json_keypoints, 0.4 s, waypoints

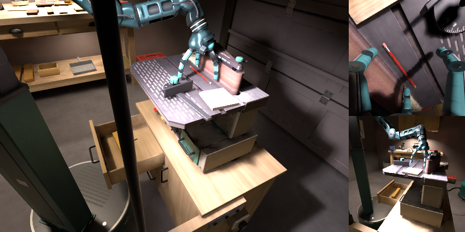R 340 -502 979, 0 0 -100, 25 97 0, 142, tips 0 -79 153, 69 40 153, -69 40 153. Camera -385 -632 1344, 74 22 -64, 32 -95 4
{"arm": {"points": [340.5, -501.7, 1099.3, 320.0, -580.3, 979.5, 361.0, -423.7, 979.1], "thumb": [0.0, -79.2, 152.5], "index": [68.6, 39.6, 152.6], "middle": [-68.6, 39.6, 152.6]}}

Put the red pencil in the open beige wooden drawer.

{"arm": {"points": [339.9, -499.3, 1086.5, 323.8, -561.9, 966.6, 355.9, -437.1, 966.4], "thumb": [0.0, -64.9, 152.6], "index": [52.2, 29.9, 152.7], "middle": [-52.2, 29.9, 152.7]}}
